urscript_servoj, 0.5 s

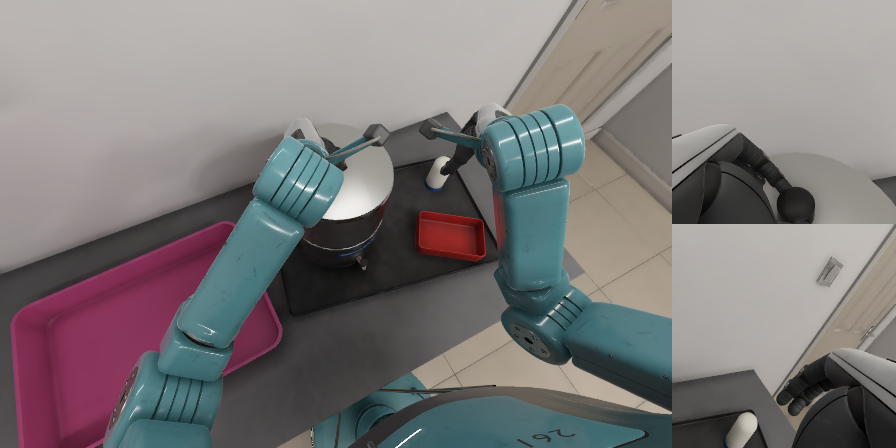R joints 28 -4 -21 122 -38 -115 51, 472 -194 313, 26 3 -97, 61 -78 14, 60, tips 15 10 124, 21 84 126, 4 84 125. L joints 46 13 -44 107 15 -85 82, 531 5 307, 17 -53 -83, -95 -31 0, 16, tips 15 -26 124, 15 -69 125, 6 -44 63. Torso joints 425. Base. Camera 227 112 707, 41 -16 -90, -32 -95 2
servoj([0.4968, -0.0772, -0.3698, 2.1328, -0.6662, -2.0134, 0.8922]) # right
rq_move(97) # right
set_thumb([0.015, 0.010, 0.124]) # right
set_index([0.021, 0.084, 0.126]) # right
set_middle([0.004, 0.084, 0.125]) # right
servoj([0.7961, 0.2199, -0.7736, 1.8672, 0.2694, -1.4865, 1.4278]) # left
rq_move(212) # left
set_thumb([0.015, -0.026, 0.124]) # left
set_index([0.015, -0.069, 0.125]) # left
set_middle([0.006, -0.044, 0.063]) # left
set_torso([0.425])
set_base([0.000, 0.000, 0.0000])

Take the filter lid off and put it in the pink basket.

servoj([0.4938, -0.0764, -0.3696, 2.1332, -0.6656, -2.0111, 0.8937]) # right
rq_move(96) # right
set_thumb([0.015, 0.009, 0.124]) # right
set_index([0.021, 0.085, 0.126]) # right
servoj([0.6742, 0.5362, -0.5698, 2.1069, 0.5414, -1.4457, 1.2947]) # left
rq_move(252) # left
set_thumb([0.017, -0.041, 0.120]) # left
set_index([0.017, -0.054, 0.121]) # left
set_middle([0.006, -0.045, 0.063]) # left
set_torso([0.426])
set_base([0.000, 0.000, 0.0001])
